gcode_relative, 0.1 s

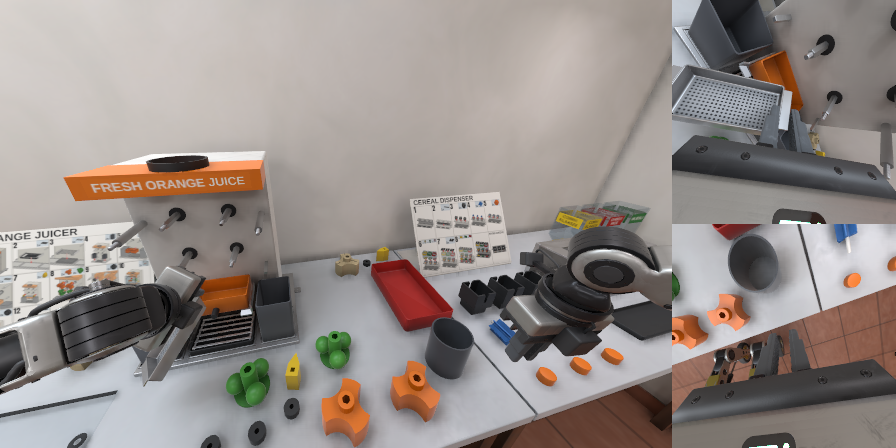R 352 -340 191, 15 0 -99, 0 -100 0, 15. L 492 238 228, 80 11 -59, 56 -49 67, 14. Base. Camera 132 -8 543, 90 -8 -42, -9 -100 0

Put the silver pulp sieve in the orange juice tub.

T2 G91 G1 X2.8 Y-6.7 Z-0.9 A5.4 B1.0 C-4.0 S0.3
